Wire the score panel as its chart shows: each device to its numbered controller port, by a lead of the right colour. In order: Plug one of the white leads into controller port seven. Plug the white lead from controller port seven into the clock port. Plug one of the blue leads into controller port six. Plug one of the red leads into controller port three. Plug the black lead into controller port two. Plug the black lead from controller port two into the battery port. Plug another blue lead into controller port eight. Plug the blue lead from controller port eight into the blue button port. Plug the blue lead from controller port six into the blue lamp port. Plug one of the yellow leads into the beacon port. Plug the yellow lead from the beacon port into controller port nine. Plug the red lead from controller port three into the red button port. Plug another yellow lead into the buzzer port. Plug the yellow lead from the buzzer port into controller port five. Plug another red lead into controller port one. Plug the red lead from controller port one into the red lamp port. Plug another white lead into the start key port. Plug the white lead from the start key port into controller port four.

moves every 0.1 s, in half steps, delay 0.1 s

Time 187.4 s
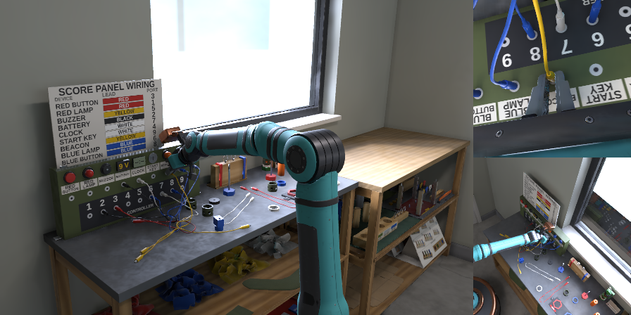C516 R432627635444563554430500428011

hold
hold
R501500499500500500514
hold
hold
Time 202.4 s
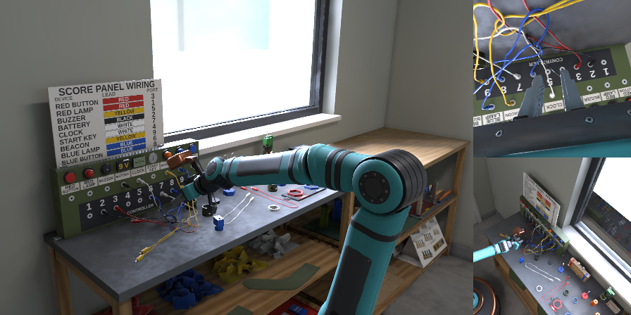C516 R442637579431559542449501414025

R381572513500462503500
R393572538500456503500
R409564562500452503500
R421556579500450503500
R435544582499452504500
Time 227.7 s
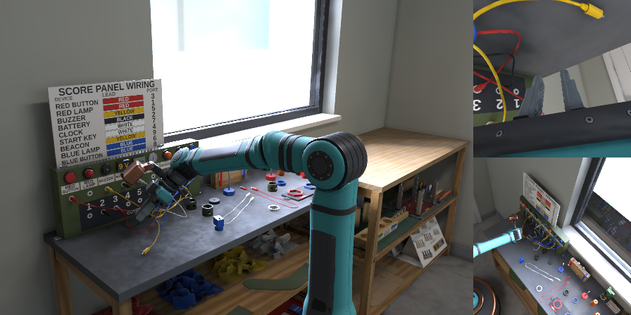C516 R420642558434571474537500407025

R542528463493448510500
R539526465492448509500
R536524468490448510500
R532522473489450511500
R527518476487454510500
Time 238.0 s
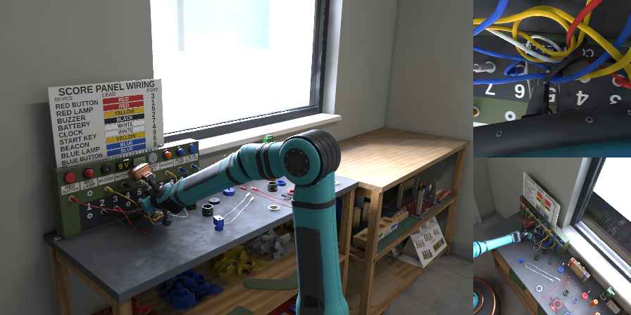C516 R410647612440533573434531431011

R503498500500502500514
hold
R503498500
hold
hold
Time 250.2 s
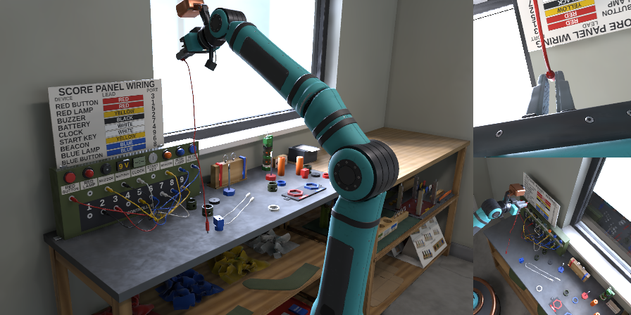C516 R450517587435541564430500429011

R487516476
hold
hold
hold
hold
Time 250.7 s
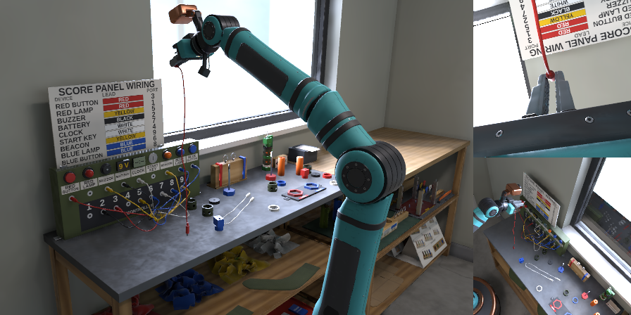C516 R448520583435542564430500429011

hold
hold
R504498499
hold
hold
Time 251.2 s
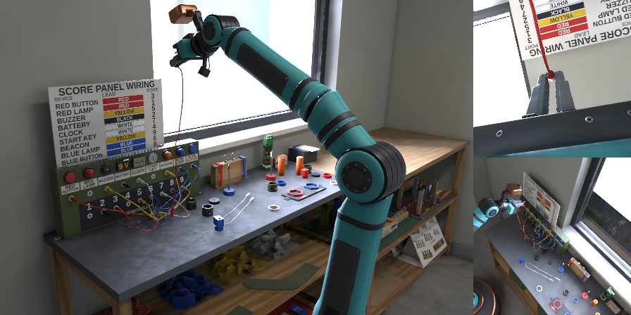C516 R448521583435542564430500428011

hold
hold
hold
hold
hold
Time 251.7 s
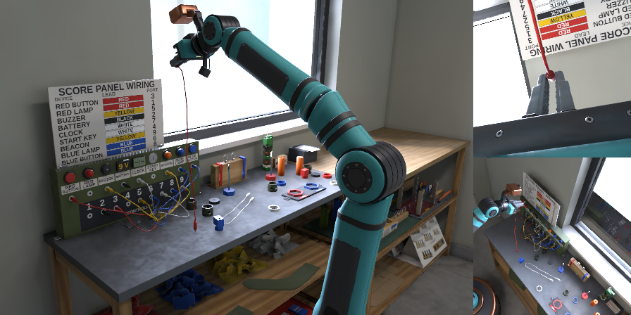C516 R448521583435542564430500428011

hold
hold
hold
hold
hold
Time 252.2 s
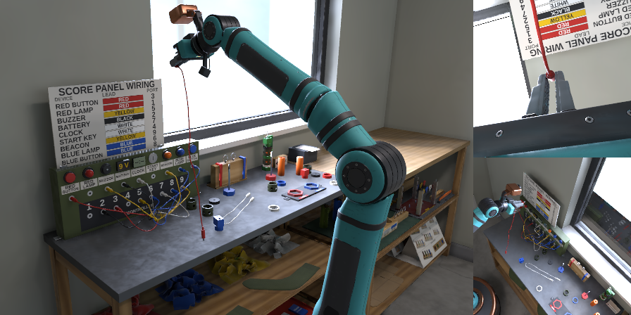C516 R448521583435542564430500428011

hold
hold
hold
hold
hold
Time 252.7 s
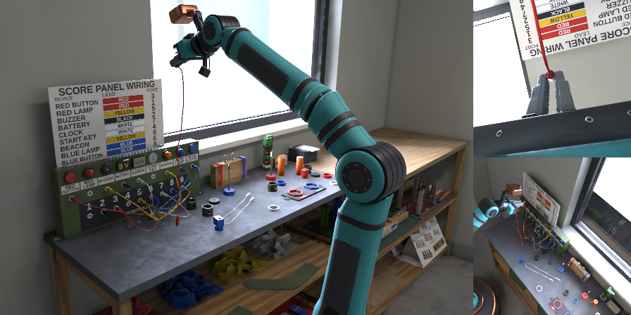C516 R448521583435542564430500428011

hold
hold
hold
hold
hold
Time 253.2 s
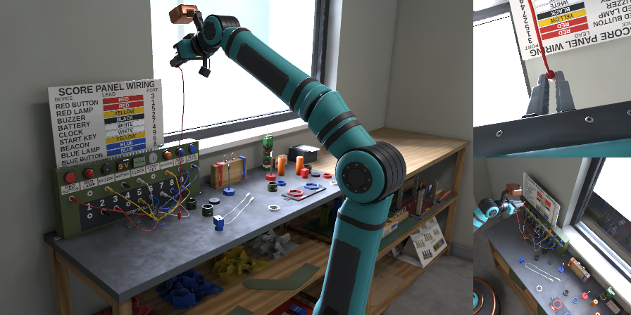C516 R448521583435542564430500428011

hold
hold
hold
hold
hold
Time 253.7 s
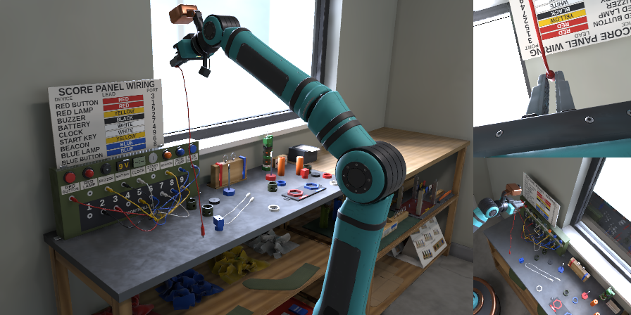C516 R448521583435542564430500428011

hold
hold
hold
hold
hold
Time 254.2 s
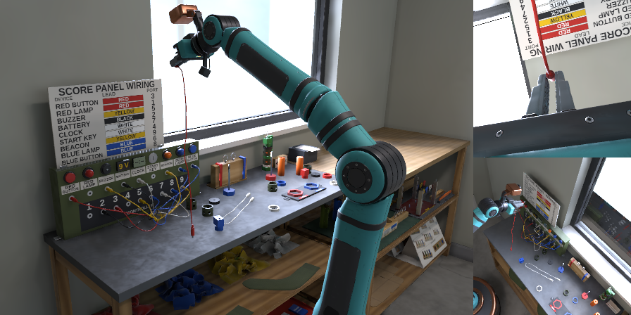C516 R448521583435542564430500428011

hold
hold
hold
hold
hold
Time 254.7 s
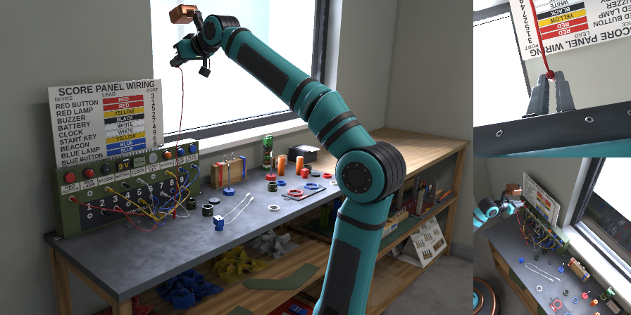C516 R448521583435542564430500428011

hold
hold
hold
hold
hold
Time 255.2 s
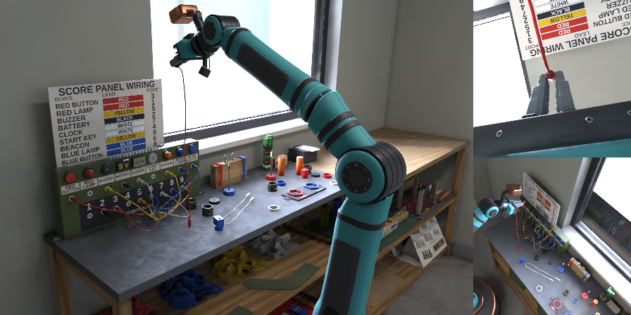C516 R448521583435542564430500428011

hold
hold
hold
hold
hold
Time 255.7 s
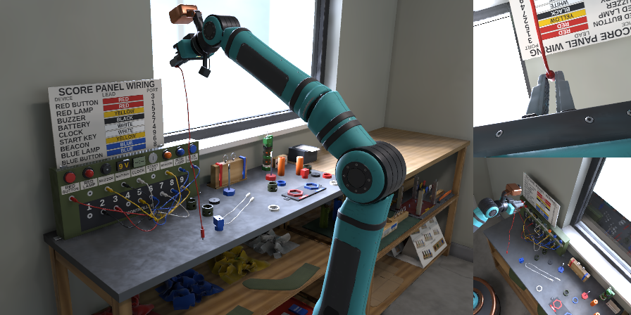C516 R448521583435542564430500428011

hold
hold
hold
hold
hold
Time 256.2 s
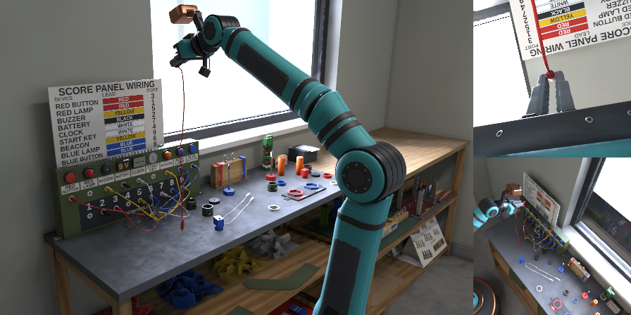C516 R448521583435542564430500428011

hold
hold
hold
hold
hold
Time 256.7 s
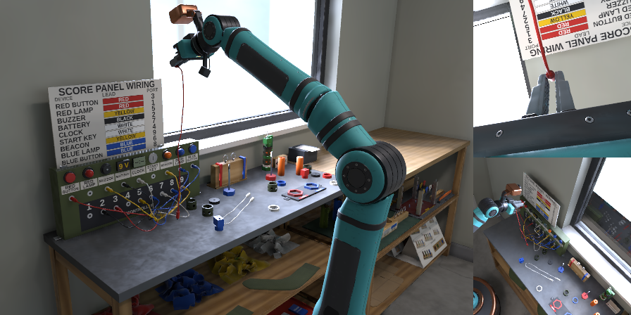C516 R448521583435542564430500428011

hold
hold
hold
hold
hold
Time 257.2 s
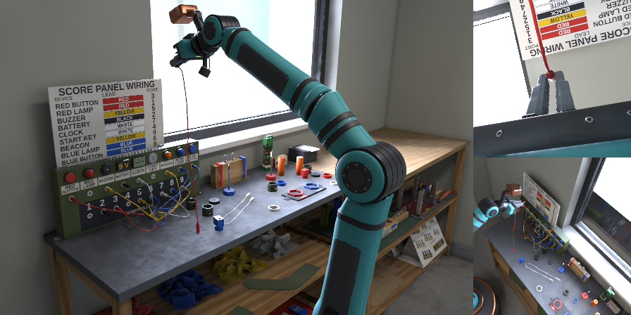C516 R448521583435542564430500428011

hold
hold
hold
hold
hold
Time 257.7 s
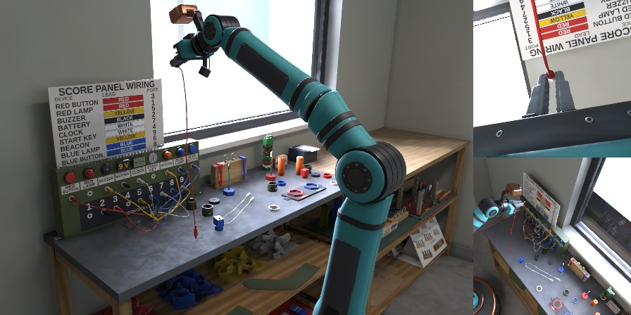C516 R448521583435542564430500428011

hold
hold
hold
hold
hold
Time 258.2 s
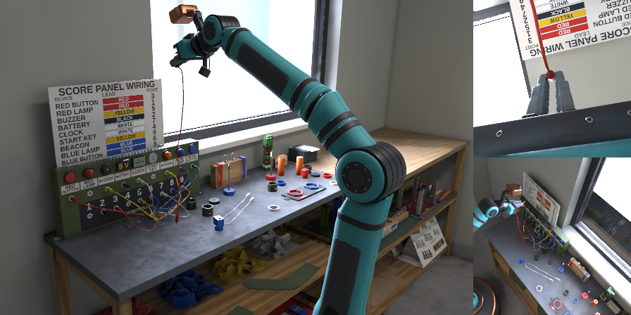C516 R448521583435542564430500428011

hold
hold
hold
hold
hold
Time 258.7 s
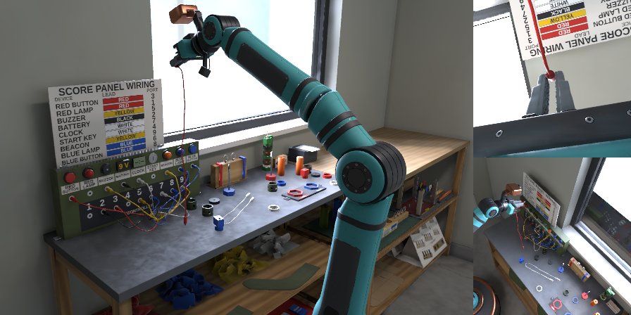C516 R448521583435542564430500428011

hold
hold
hold
hold
hold
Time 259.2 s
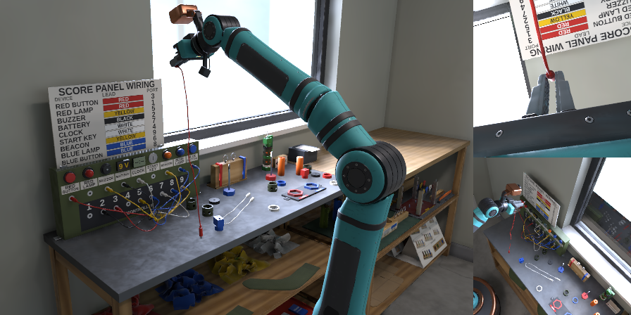C516 R448521583435542564430500428011

hold
hold
hold
hold
hold
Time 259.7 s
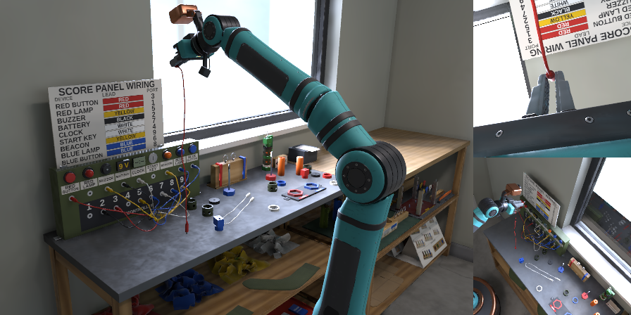C516 R448521583435542564430500428011

hold
hold
hold
hold
hold
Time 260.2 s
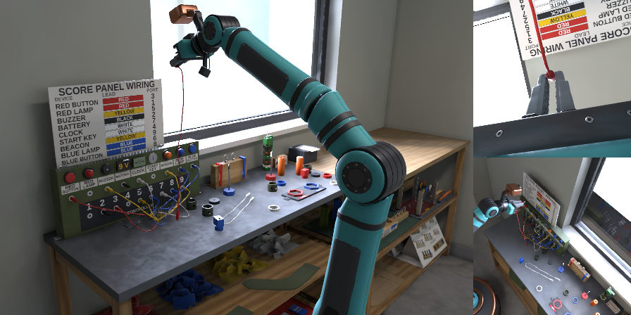C516 R448521583435542564430500428011

hold
hold
hold
hold
hold
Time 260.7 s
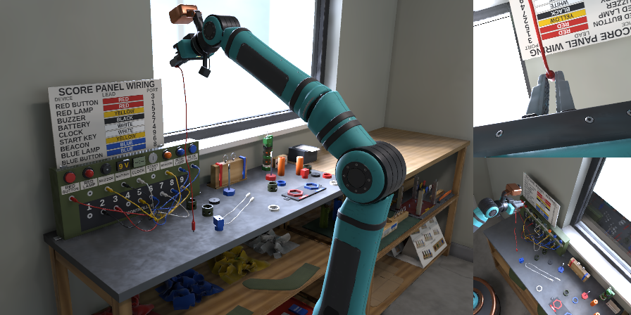C516 R448521583435542564430500428011

hold
hold
hold
hold
hold
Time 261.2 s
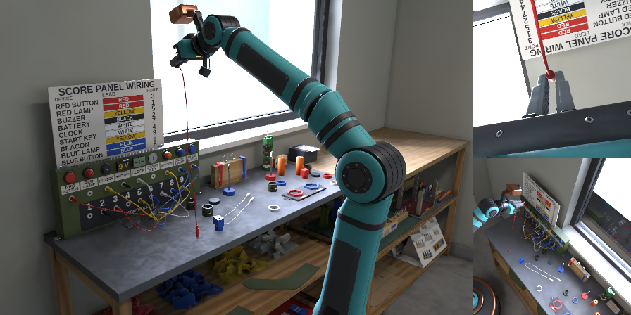C516 R448521583435542564430500428011

hold
hold
hold
hold
hold
